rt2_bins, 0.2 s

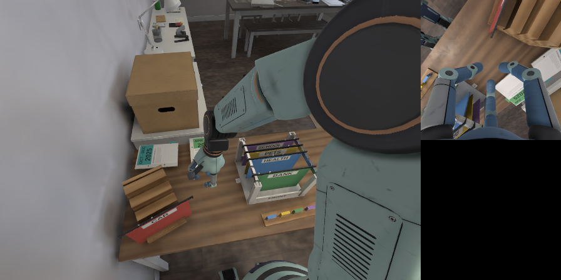R 349 171 968, -5 20 -98, 97 26 1, 32, tips 0 -24 147, 21 12 147, -21 12 147. Base. Camera 47 198 1538, 63 -10 -77, -16 -99 0

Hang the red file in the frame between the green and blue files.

0 113 160 127 127 129 136 197 128 128 128 128 128 128 128 128 128 128 128 128
